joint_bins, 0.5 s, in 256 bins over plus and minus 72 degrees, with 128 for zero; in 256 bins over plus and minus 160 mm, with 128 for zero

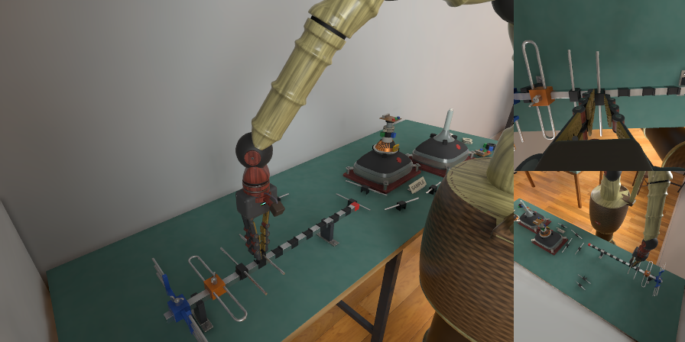R joints -52 31 37 80 0 31 48, 399 473 882, 0 1 -100, 7 -100 0, 19. Torso joints 324. Base. Camera -126 794 1432, 75 -47 -47, -55 -83 -5

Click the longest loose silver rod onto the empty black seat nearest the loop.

128 132 129 126 128 125 128 17 128 128 128 128
